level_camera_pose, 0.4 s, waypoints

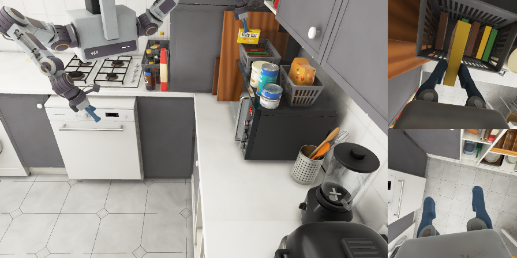R -381 651 929, 44 87 21, 48 -3 -88, 72. L 294 440 1465, 34 94 1, 2 0 -100, 20. Base. Camera 957, 3 61 79, 100 -5 0
R405663482544587521548497412072 L574610616534594501502500400020 B500500500

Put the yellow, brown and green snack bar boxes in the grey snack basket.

L585610620536593501503500400000
